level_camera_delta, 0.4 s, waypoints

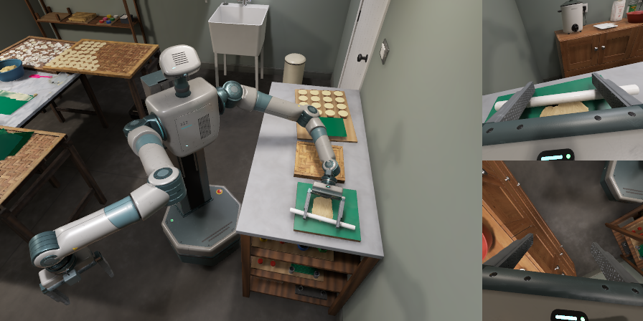R -500 922 330, 0 100 0, 79 0 61, 128. L 327 1060 646, -30 31 -90, -95 0 32, 128. Base. Camera 1971, -1 72 69, 100 1 0

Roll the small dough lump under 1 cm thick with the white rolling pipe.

R500499501500500500500 L492495477500500500499 B500500500
